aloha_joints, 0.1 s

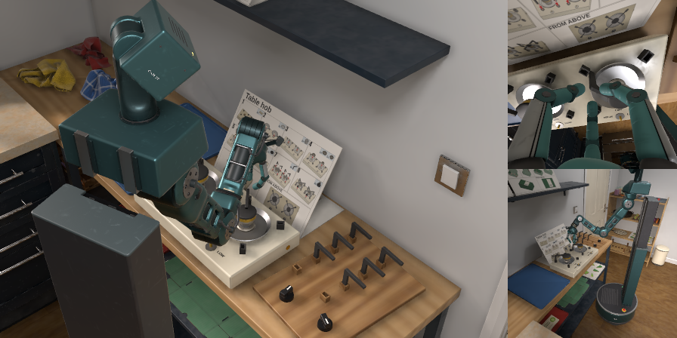R joints -6 26 99 15 -87 166, 553 86 169, -2 5 -100, -90 -43 0, 27, tips 0 -22 152, 19 11 153, -19 11 153. Torso joints 793. Base. Camera -655 -604 1343, 68 38 -63, 49 -87 0
[-0.109, 0.455, 1.731, 0.254, -1.523, 2.894, 0.19, 0.000, -0.022, 0.152, 0.019, 0.011, 0.153, -0.019, 0.011, 0.153, 0.793, 0.000, 0.000, 0.000]

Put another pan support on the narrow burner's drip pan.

[-0.114, 0.431, 1.709, 0.257, -1.481, 2.874, 0.19, 0.000, -0.023, 0.152, 0.019, 0.012, 0.153, -0.019, 0.011, 0.153, 0.793, 0.000, 0.000, -0.001]
